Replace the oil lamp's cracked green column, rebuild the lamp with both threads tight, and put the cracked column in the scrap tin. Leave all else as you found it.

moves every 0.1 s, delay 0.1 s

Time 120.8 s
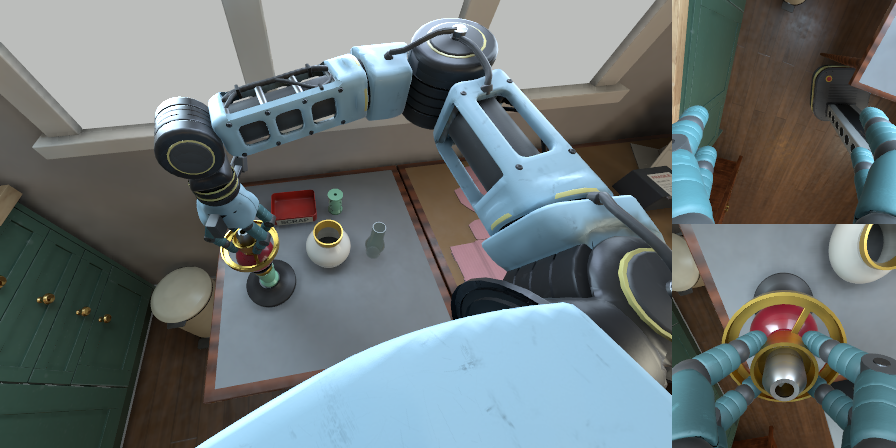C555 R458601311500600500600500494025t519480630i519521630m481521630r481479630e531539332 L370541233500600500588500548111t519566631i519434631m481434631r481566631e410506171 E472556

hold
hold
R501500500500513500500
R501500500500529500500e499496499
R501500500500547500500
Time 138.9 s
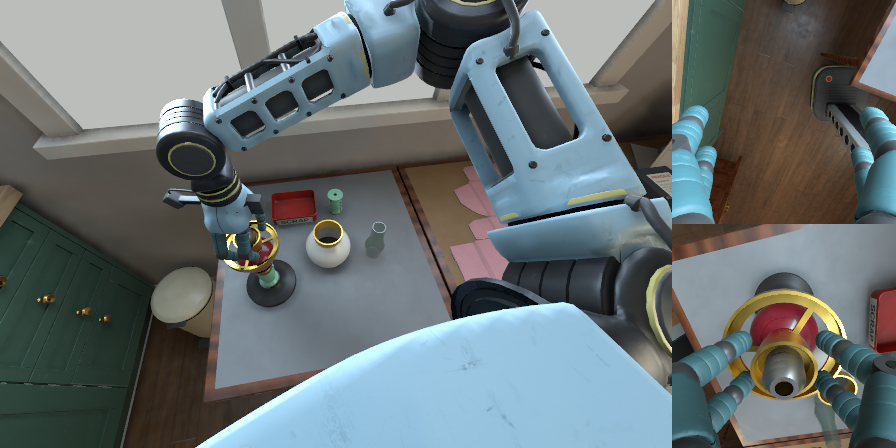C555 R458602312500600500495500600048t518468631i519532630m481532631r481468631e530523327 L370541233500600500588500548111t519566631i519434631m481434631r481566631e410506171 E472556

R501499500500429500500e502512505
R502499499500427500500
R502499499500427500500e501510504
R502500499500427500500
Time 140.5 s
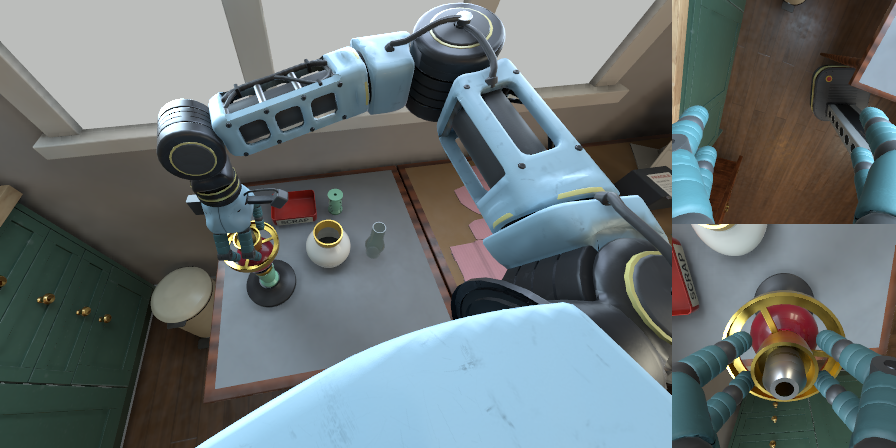C555 R458602312500600500518500402048t518468631i519533631m481532631r481468631e531536331 L370541233500600500588500548111t519566631i519434631m481434631r481566631e410506171 E472556

R501499499500427500500e500506501
R501499500500427500500
R501499499500429500500t500505501i500495500m500495501r500505501
R501500499500438501500e501504501
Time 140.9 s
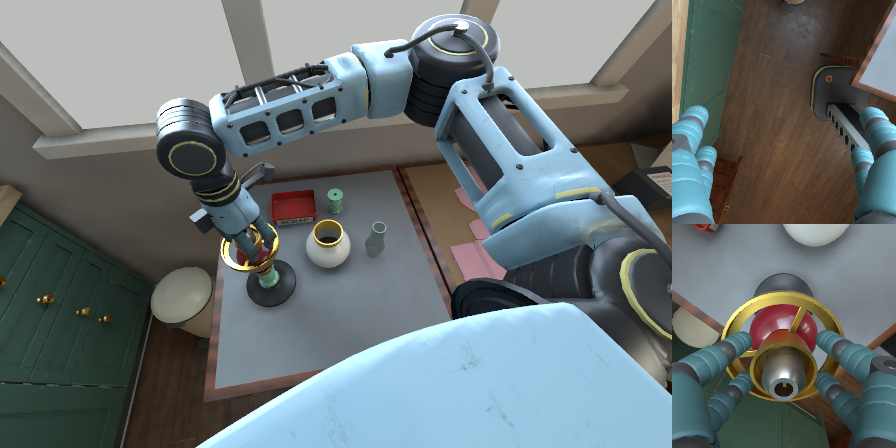C555 R458601311501600500584500446048t518468631i519533631m481532631r481468631e531538332 L370541233500600500588500548111t519566631i519434631m481434631r481566631e410506171 E472556

R502500500500451501500t500510500i500489499m500490500r500510500
R502500500500468500500t500503500i500496500m500497500r500503500
Rt500506499i500491498m500492498r500509498
R501499499500493500500t500510497i500484495m500485495r500516495
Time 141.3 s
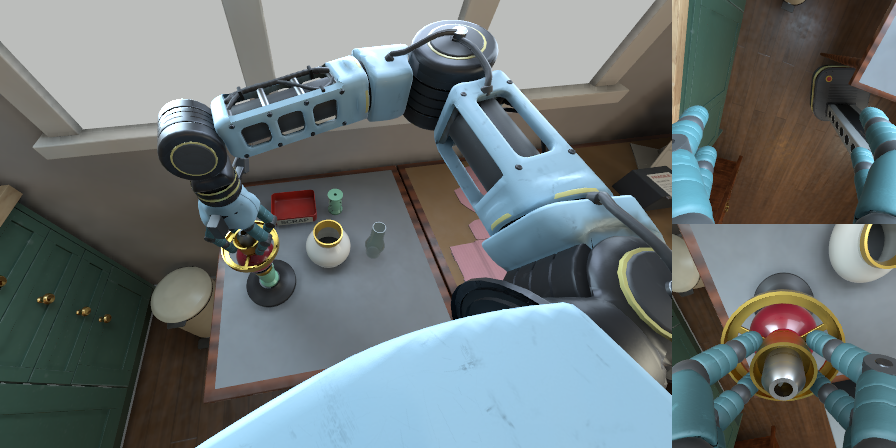C555 R458602312500600500600500495033t518476631i519525631m481525631r481475631e532539332 L370541233500600500588500548111t519566631i519434631m481434631r481566631e410506171 E472556

Rt500513496i500480493m500480493r500521493
R502499499
Rm500482494
Rt500511497i500482494
Rt500511496r500518493
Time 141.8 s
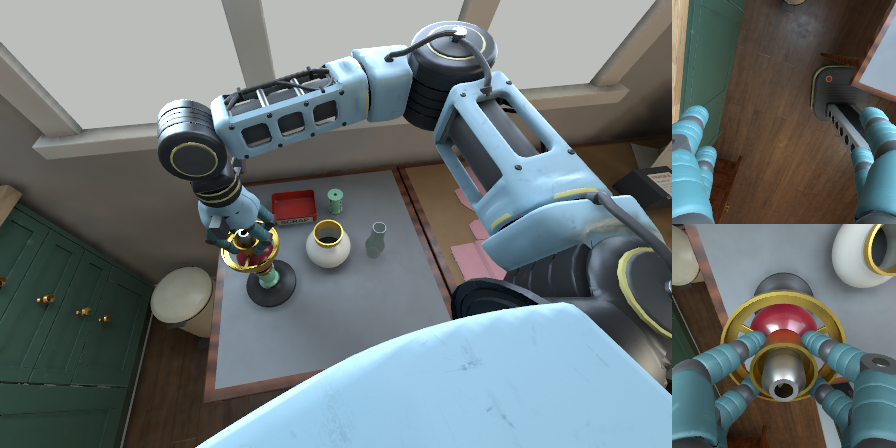C555 R458602311500600500600500499026t519479630i519521630m481521630r481479630e532540332 L370541233500600500588500548111t519566631i519434631m481434631r481566631e410506171 E472556

Rm500482493r500519493
Rt500512496i500482493
R501498499500507500500t499517494i500474489m500474489r500527488
R501498499500520500500t499518493i500472488m500472488r500529487
R502498499500536500500i500472487m500472487
R502498499501551500500e500494499
R502498499501562500500
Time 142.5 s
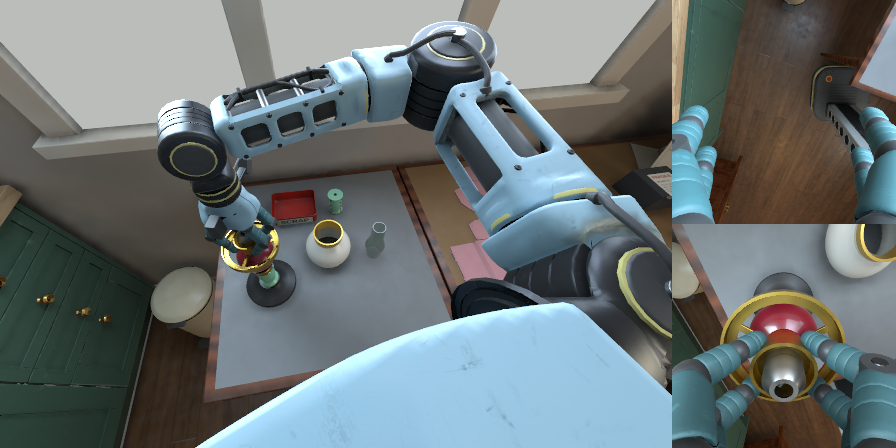C555 R458602311500600500599500487024t519480630i519520630m481520630r481479630e532540332 L370541233500600500588500548111t519566631i519434631m481434631r481566631e410506171 E472556

R501498500501567500500
R501498500500570501500e500494499
R502498500500570501500
R502498500500570500500e499491498
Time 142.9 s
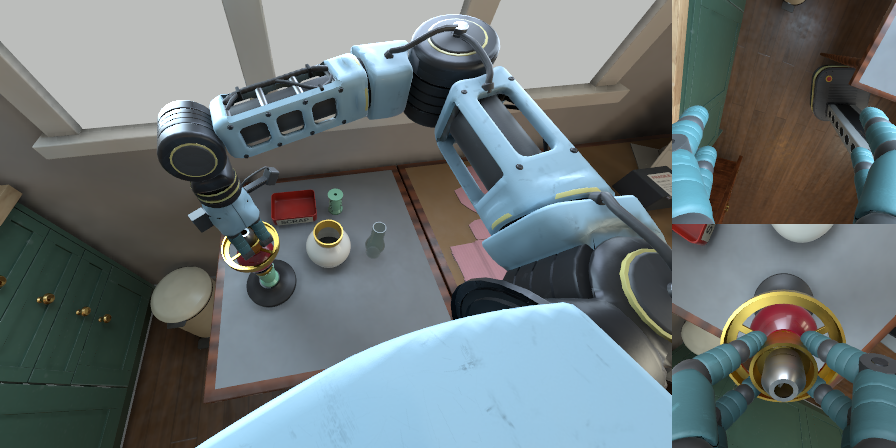C555 R458602311500600500562500421024t519480630i519520630m481520630r481479630e532538332 L370541233500600500588500548111t519566631i519434631m481434631r481566631e410506171 E472556

R502498500500570500500
R501498500500571500500
R502498500500571500500e499492498
R502498500500571500500
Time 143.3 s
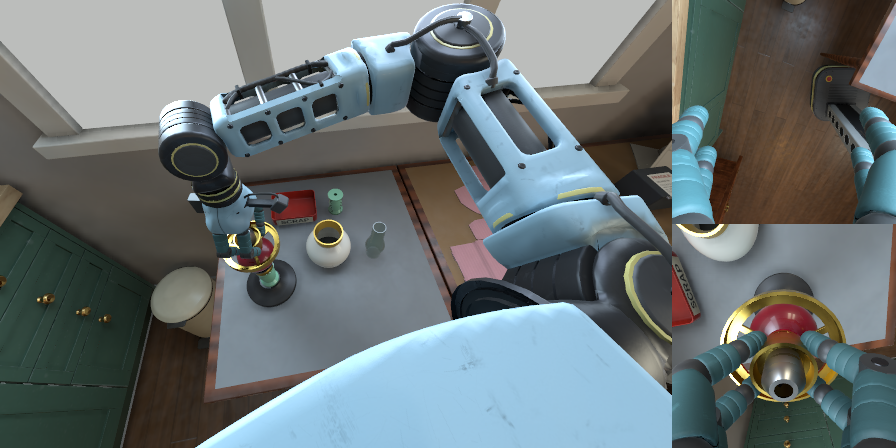C555 R458602311500600500488500401024t519480630i519520630m481520630r481479630e532536332 L370541233500600500588500548111t519566631i519434631m481434631r481566631e410506171 E472556

R502498500500570500500e498490497
R502498500500570500500
R502498500500570500500
R502498500500571500500e498491497
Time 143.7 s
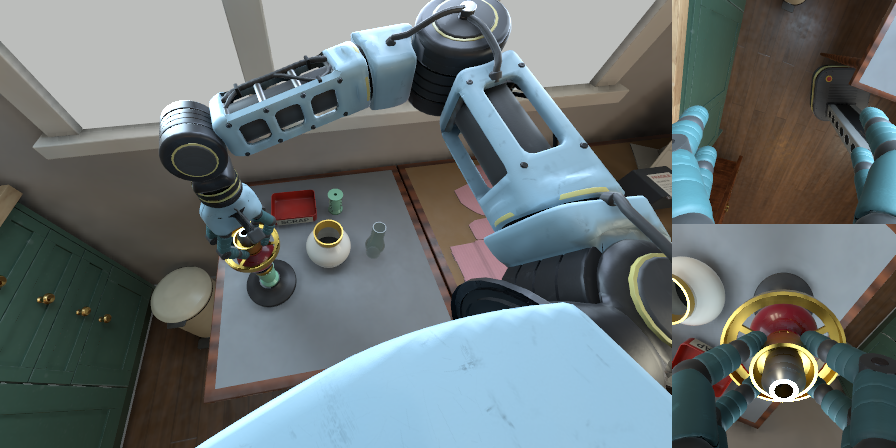C555 R458602311500600500421500439024t519480630i519520630m481520630r481479630e532533331 L370541233500600500588500548111t519566631i519434631m481434631r481566631e410506171 E472556

R502498500500571500500
R502498500500570500500e497489496
R502498499500570500500
R502498499500570500500e497488495
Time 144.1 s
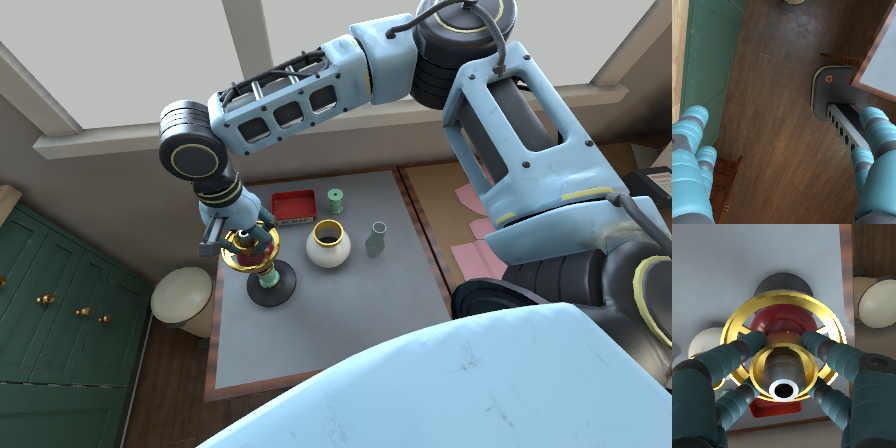C555 R458602311500600500401500513024t519480630i519520630m481520630r481479630e531530330 L370541233500600500588500548111t519566631i519434631m481434631r481566631e410506171 E472556

R502498499500571500500
R502498499500571500500e497488495
R502498499500571500500
R502498499500564500500e497489495
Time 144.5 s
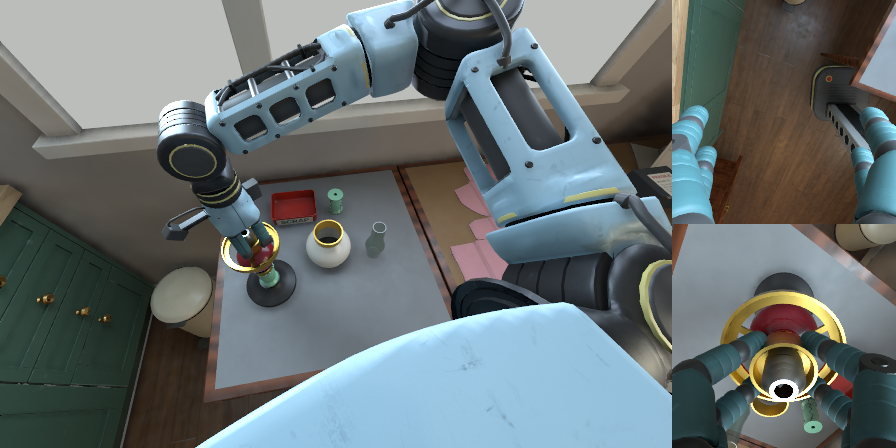C555 R458602311500600500440500580024t519480630i519520630m481520630r481479630e530527328 L370541233500600500588500548111t519566631i519434631m481434631r481566631e410506171 E472556

R502498499500554500500
R502498499500539501500
hold
hold
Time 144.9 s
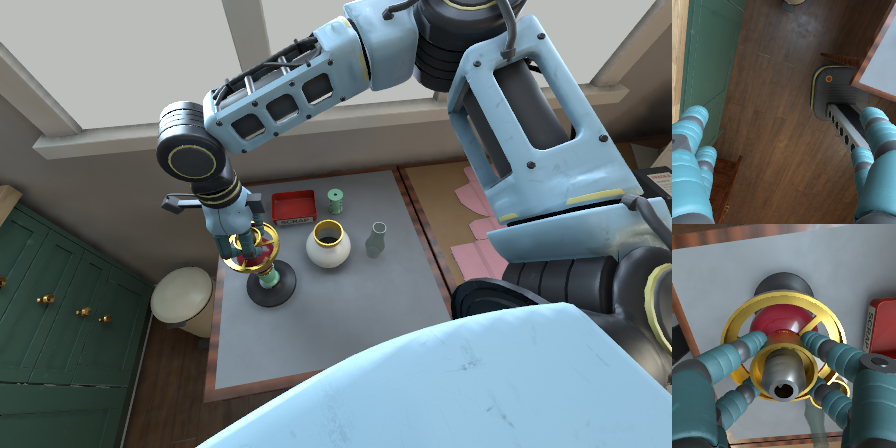C555 R458602311500600500499500600024t519480630i519520630m481520630r481479630e530524327 L370541233500600500588500548111t519566631i519434631m481434631r481566631e410506171 E472556

R502498499500504500500
hold
hold
Rt500513495i501479491m501478491r501522491
